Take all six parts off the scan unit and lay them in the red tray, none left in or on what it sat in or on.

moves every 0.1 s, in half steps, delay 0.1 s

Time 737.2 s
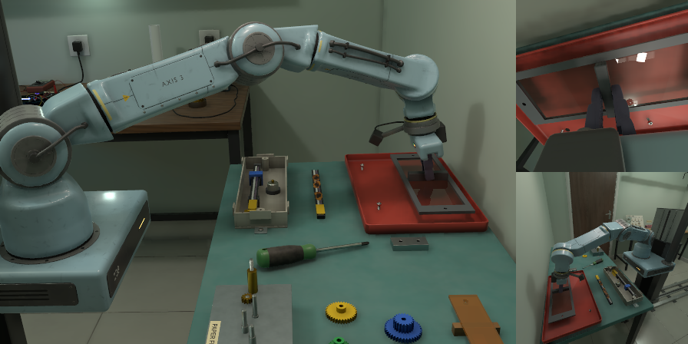C522 R583614517517598500496500400013e496546502

R500520500
R500540500
R500538500
R500518500500500500510
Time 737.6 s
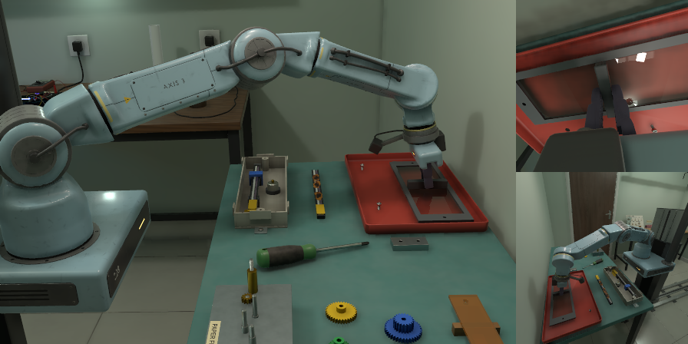C522 R583620517517599499496500400013e496548503

R500504500
R500504500
hold
hold
hold
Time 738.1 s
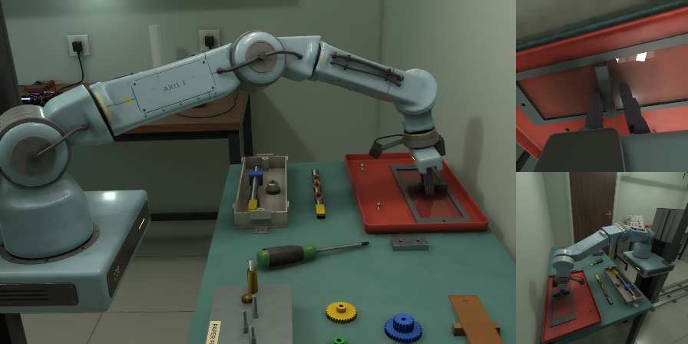C522 R583621517517598499496500400023e497549503

R500472502
R495442507500500502511
R476416512501500504500
R452418515
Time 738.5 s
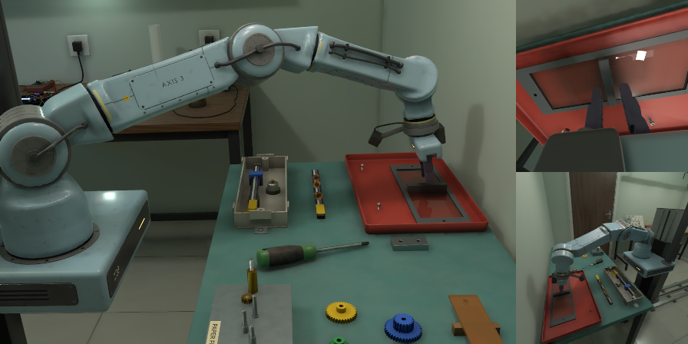C522 R582613518517599500496500400026e496546503

R430440518501500504500e447404532
R416472521499500506500
R409492524499500506500
R395496527501500506500
